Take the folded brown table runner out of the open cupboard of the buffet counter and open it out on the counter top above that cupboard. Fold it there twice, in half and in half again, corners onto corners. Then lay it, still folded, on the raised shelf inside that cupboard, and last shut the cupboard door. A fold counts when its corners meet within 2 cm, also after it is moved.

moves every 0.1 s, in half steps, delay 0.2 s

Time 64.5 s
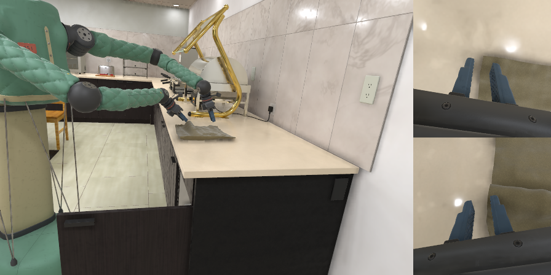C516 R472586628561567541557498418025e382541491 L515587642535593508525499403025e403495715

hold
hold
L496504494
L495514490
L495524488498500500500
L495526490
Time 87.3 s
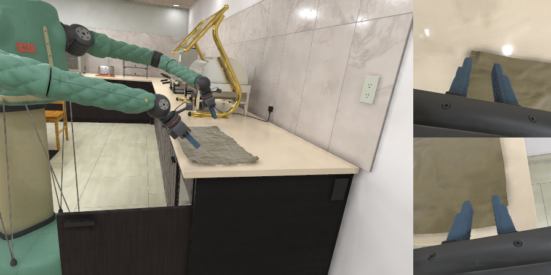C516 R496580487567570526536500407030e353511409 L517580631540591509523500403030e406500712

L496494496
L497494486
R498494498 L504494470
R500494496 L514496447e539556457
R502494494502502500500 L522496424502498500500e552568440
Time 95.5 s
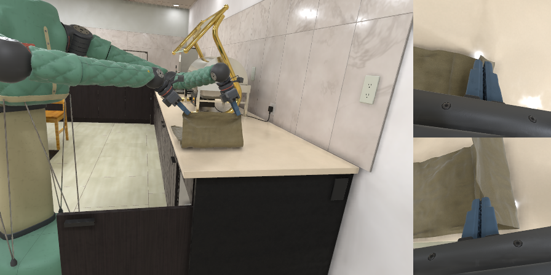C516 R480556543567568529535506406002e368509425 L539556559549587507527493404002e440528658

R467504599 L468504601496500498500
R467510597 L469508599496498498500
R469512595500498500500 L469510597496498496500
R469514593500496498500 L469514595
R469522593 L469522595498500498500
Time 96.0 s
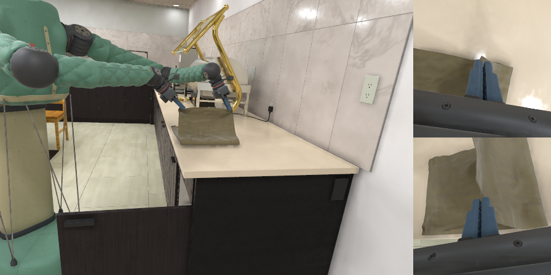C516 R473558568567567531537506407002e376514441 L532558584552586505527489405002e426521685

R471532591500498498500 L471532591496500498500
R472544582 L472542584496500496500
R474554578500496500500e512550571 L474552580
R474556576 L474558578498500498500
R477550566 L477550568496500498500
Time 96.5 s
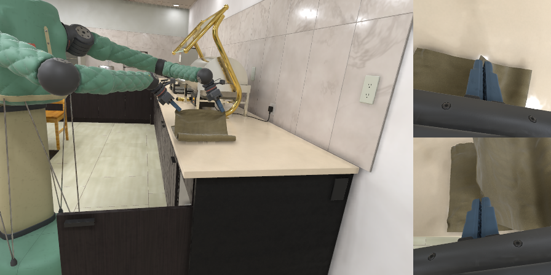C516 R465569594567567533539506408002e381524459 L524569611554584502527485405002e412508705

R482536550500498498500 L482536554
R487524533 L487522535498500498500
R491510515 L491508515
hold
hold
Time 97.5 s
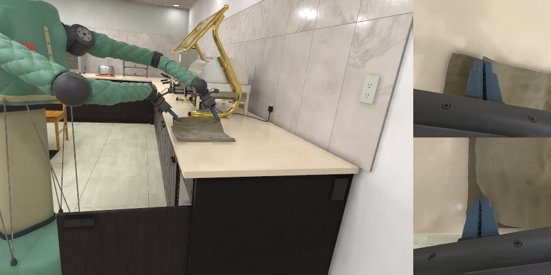C516 R462579607567566533540505409002e382531469 L520579624555583500527483405002e405499712

hold
R498498498
hold
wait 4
R494504504 L496504504
R493514511 L497514510
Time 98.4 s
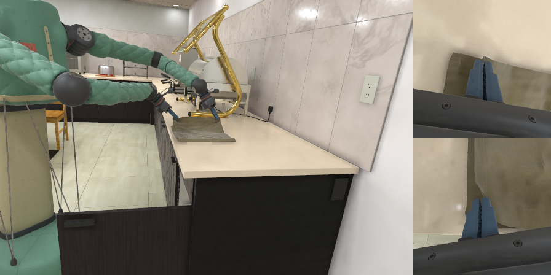C516 R462579606567566533540505409002e382531469 L520579624555583500527483405002e405499712

R491526517 L495526516
R490536523 L494534521
R488540523 L494536523
R490536521 L494536521
R491528517 L495530514
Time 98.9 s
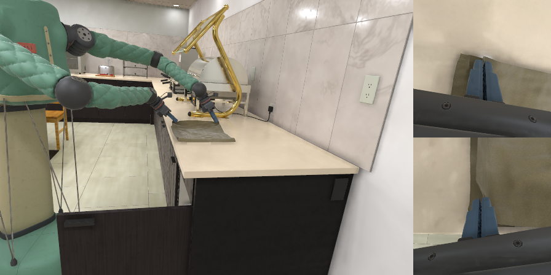C516 R460588612567566533540505409002e381536474 L520588629555583500527483405002e404499713

R493522511500500500510 L495520508500500500510
R494514504500500500508 L494512506500500500508
R496506502500500500516 L496504502500500500516
L498500500
hold
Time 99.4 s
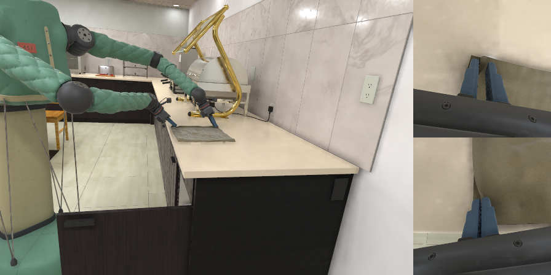C516 R459593614567566533540505409002e381540477 L519593631555584500527483405010e404500713

L496496500
hold
hold
R496496500
R494496504 L496494504
R493496511 L495496512
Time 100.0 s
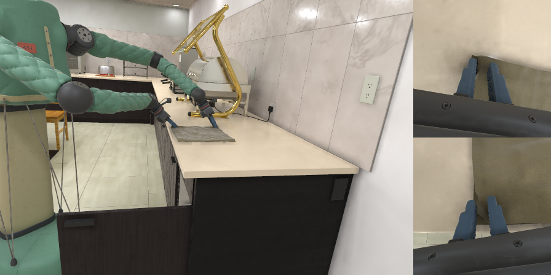C516 R459593614567566533540505409018e381540477 L519594631555584500527483405018e404500713

R492496521 L492496521
R488496529 L488494529
R488488533 L486486533
R488478531e505504536 L486478531
R488458529 L488460527
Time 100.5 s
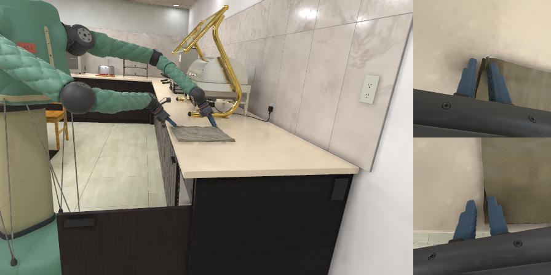C516 R458593620567567533540505409018e382540482 L518593637555584500527483405018e402494716

R488444523 L492444523
R491448515 L493444517
R495460510 L493458511
R496478504 L496478506
R498490502
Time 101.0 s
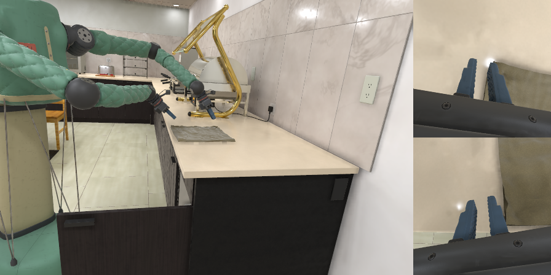C516 R456582626567566533540505409018e384536486 L516582643555584500527483405018e398484719

R498498500 L498496498
hold
hold
hold
hold
hold
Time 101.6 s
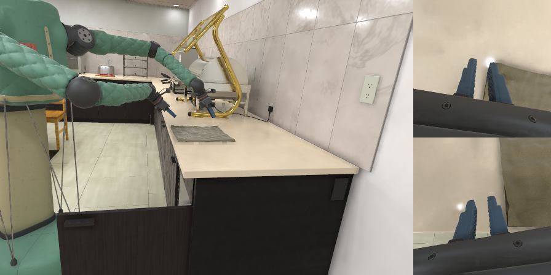C516 R456581626567566533540505409018e384535486 L516581643555584500527483405018e397483719

L496496498
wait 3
R499496492502504504500 L490494497498496500500
R501494482505508508500 L481494493494490502500
R503494466509514513500 L471494486490484505500
R506494451514522521500 L458492479485478507500
R509494439516528527500 L448490474481472510500
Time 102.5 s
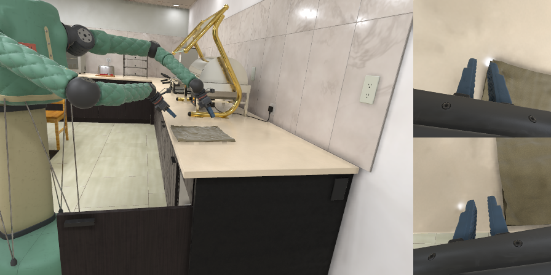C516 R456580624565568532536509407018e383536484 L513581642554584500532480407018e397482719

R509492435518532529500 L442490472477468512500
R511492431518534531500 L438492471475466514500
R509492433518534531500 L440492473477466512500
R511492431518534531500 L440492473477468512500
R511492431520534531503 L437492469477466514503
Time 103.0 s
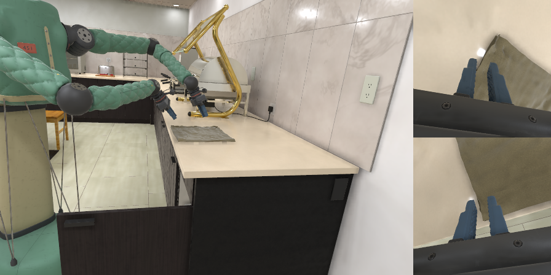C516 R460579605553580527501532405018e379543475 L498579634545589497561467428018e394477721

R509496431518534529500 L440494471477466514500
R509498433514534529505 L442498470479466514505
R509502431512536529500e486524495 L440502471481466513500
R509506433510538529504 L440506471481466513500
R511510431506540528500 L440508473483464515500
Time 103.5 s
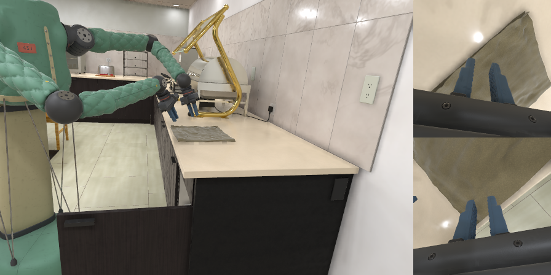C516 R463579586537589526460541418023e373549467 L482579626535593491584464459023e392473722

R511514429504540528500 L438510471483464517505
R509514429504540528500 L438514471483464517500
R509514431506540528505 L438514471485464517500
R509512431506540526500 L440512471485464515500
R509512433504540526500 L442512472485466515500
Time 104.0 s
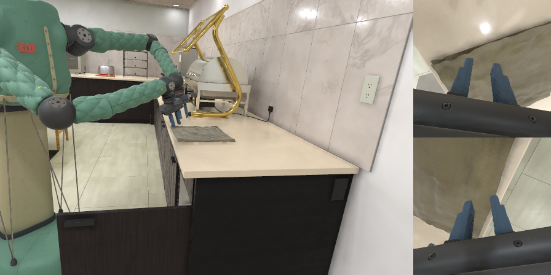C516 R466583567521595521423529443030e370553464 L466583619525596486597474496028e392473722

R508512441504536524500 L446510474485468515500
R506510449504530522500 L452508478487472513503
R503504464501520516500 L465506485493482509500
R500502476501514510500 L477502490494488506500
R499498490 L490500495
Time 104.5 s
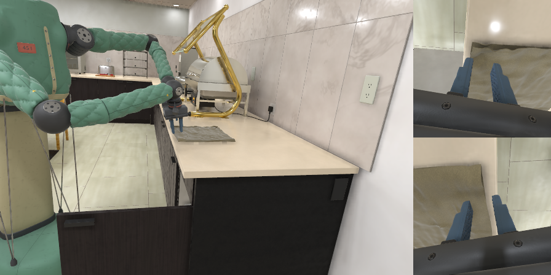C516 R469587553508598520406514469030e368555463 L454586613518596481596487523028e392473722

L494498498
hold
hold
hold
hold
L498496498
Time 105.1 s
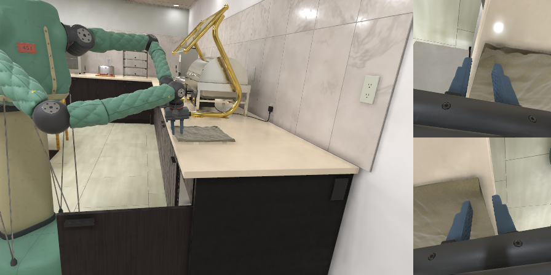C516 R469587551506598520405511472030e368556463 L452587612517597480596489527031e392473722

hold
hold
L498498500
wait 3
R498502504500500500497 L500502494500500500497
R499508508500500500495 L503506490500500500494
R499514514 L509514487
R499518516 L511518485
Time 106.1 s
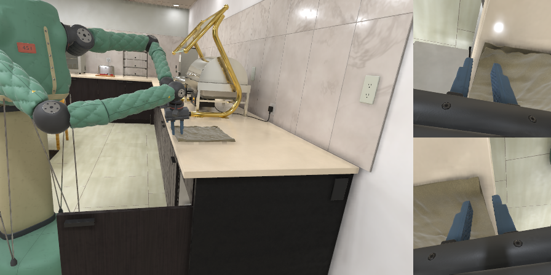C516 R469589553506598520405511472025e368556464 L453589610517597480596489527025e393475721

R499520516500502500500 L509520483500498498500
R499518512 L505518488
R498518506 L502516494
R498516502500500498493 L500516496500500500493
R498510500 L498510498
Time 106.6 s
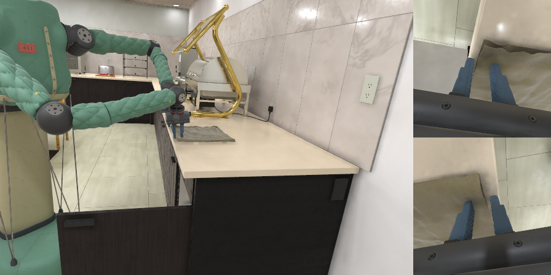C516 R470594556506598520404511473025e368558467 L455594608517596480595489528025e396483720

R498504500500500500487 L498504500500500500489
R500504502 L502502500
R502504502500500500483 L506502502500500498495
R504504502 L508502503
R508504503500500498483 L506502504500500500495
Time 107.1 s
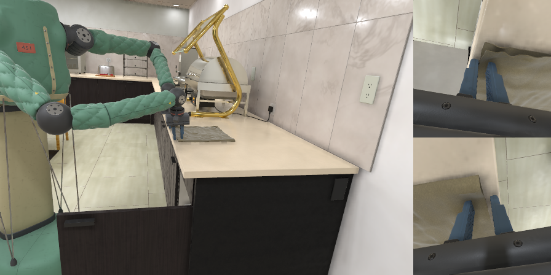C516 R470596556506598519404511473007e368558468 L456595608517596480595489528007e397484719

R506504502 L506502502
R504508500 L506504502
R502508500
R502510500 L502504500
R502508500
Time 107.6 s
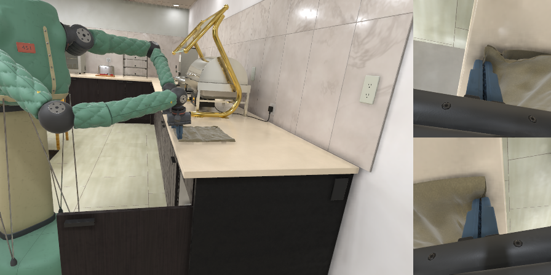C516 R472595557506598519404512473001e369557469 L458595608517596479595489528002e397484719

R500504498 L500500500
R496492498 L498486500
R496480498 L496474498
R494470498 L494468498
R492470499 L494470498
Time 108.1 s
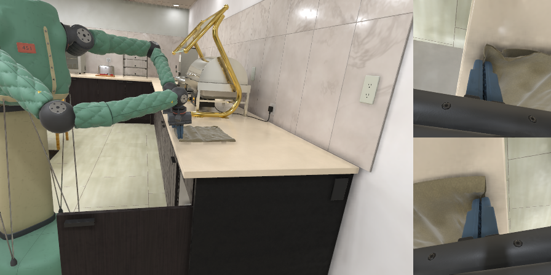C516 R473593557506598519404511473001e370556469 L458592608517596480595489528002e397483720

R494480498 L492480499
R496490498
L498498500
hold
hold
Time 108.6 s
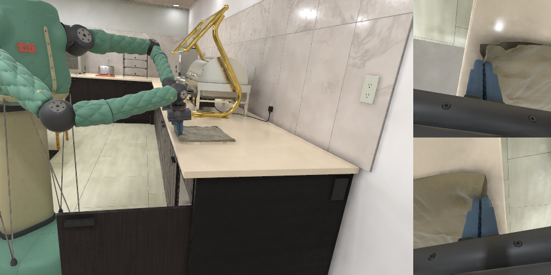C516 R472590557506598519404511473001e370555468 L457589608517596480595489528002e396481720

hold
hold
hold
R498504500
R498512502500500500510
R498516502500500500508
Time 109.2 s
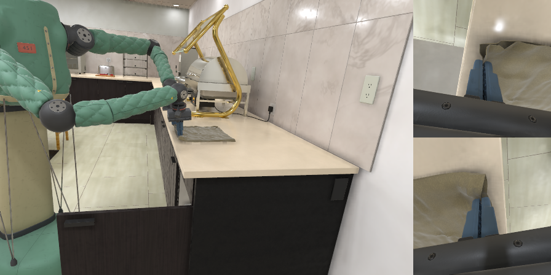C516 R472591557506598519404511473001e370555468 L458590608517596480595489528002e396481720

R496516502500500500520
R492510499
R488502497500500500523
R486496495
R486494497
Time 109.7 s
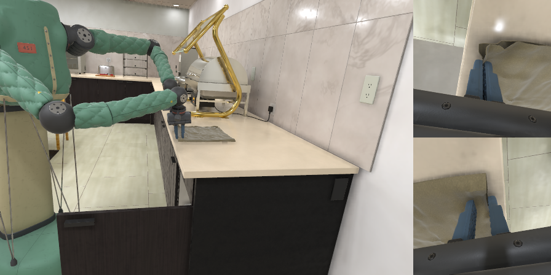C516 R471594557506598519404511473032e369557468 L458590608517596480595489528002e396481720

R490494499
R492496499
R494500498
R496506500500500500496
R498510500
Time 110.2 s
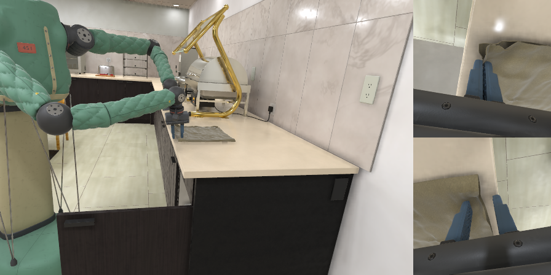C516 R469594556506598519404511473032e368558467 L458590608517596480595489528002e396481720

R498510500500500500489
R500508500
R502508500500500500493
R504508502
R506508502502500498494
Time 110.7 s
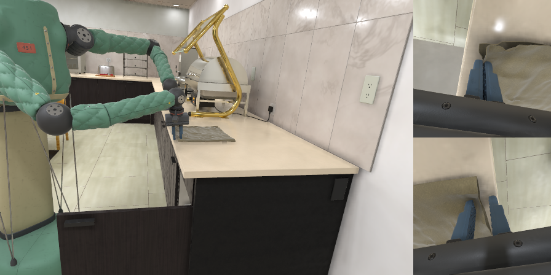C516 R469596556505598519404510473015e368558468 L457590608517596480595489528002e396481720

R510506503
R508506501500500498495
R506506502
R504508502
R504508500
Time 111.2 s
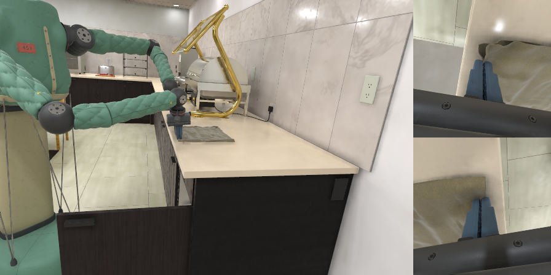C516 R472596557506598519404511473002e369557469 L458590608517596480595489528002e396481720

R502506500
R500504500
R500500500
R498486498
R494472498
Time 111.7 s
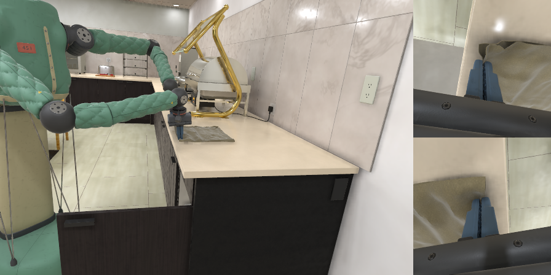C516 R473595557506598519404511473002e369557470 L458590608517596480595489528002e396481720

R494468498
R494472498
hold
hold
R498496500
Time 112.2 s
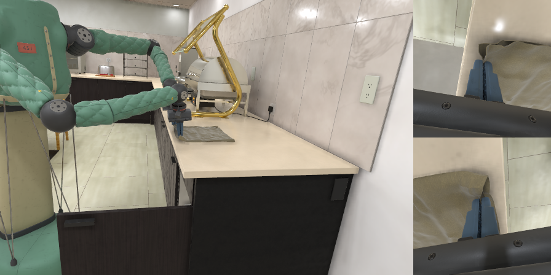C516 R472590557506598519404511473002e370555469 L458590608517596480595489528002e396481720

hold
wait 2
R498504498
R498512500502500500511
R496514500
R494510498500500500521
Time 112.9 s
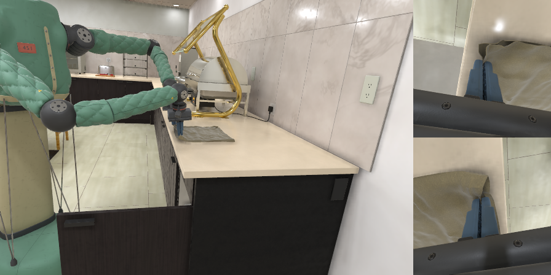C516 R472591557506598519404511473002e370556469 L458590608517596480595489528002e396481720

R492500497
R490492495500500500509
R490484495
R492480495500500500508
R496478494
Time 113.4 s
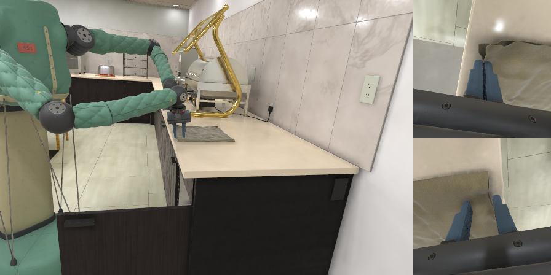C516 R471592557506598519404511473032e369557468 L458590608517596480595489528002e396481720

R498478494
R498482496
R498484496
hold
hold
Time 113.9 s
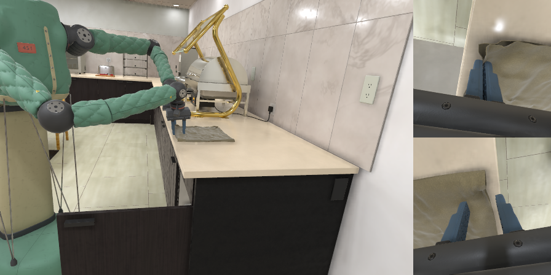C516 R470588556506598519404511473040e369555466 L458590608517596480595489528002e396481720

hold
R496506504
R497516510
R497524514
R497526512
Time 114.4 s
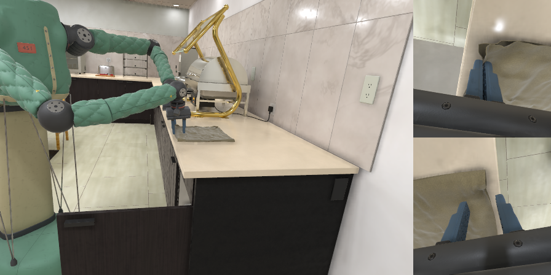C516 R470589556506598519404511473040e369556467 L458590608517596480595489528002e396481720

R496526506
R496522502500500500492
R496512500
R498506500500500498484
R500506500
